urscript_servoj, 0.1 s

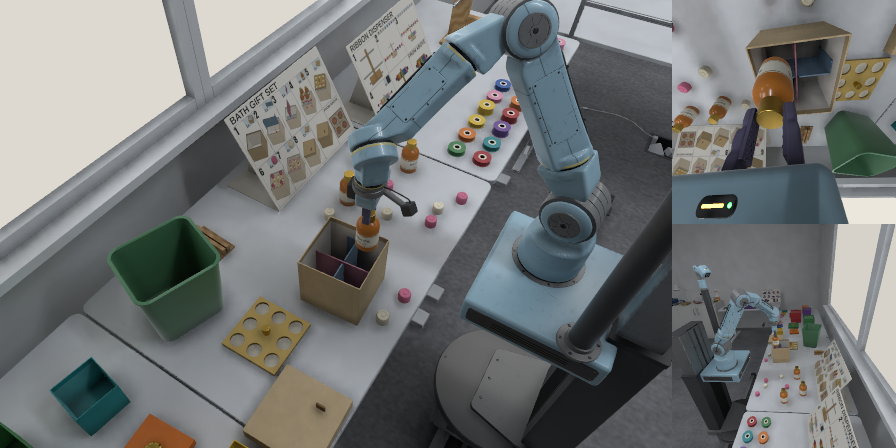R joints 6 28 51 114 -44 59 34, 425 237 272, 1 0 -100, -18 98 0, 27. Torso joints 584. Base. Camera 101 884 1093, 34 -55 -76, -85 -53 1
servoj([0.0984, 0.4881, 0.8907, 1.9916, -0.7726, 1.0358, 0.6021])
rq_move(158)
set_torso([0.584])
set_base([0.000, 0.000, 0.0000])

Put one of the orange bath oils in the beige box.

servoj([0.0868, 0.5012, 0.8774, 2.0000, -0.7818, 1.0148, 0.6209])
rq_move(251)
set_base([0.000, 0.000, -0.0001])
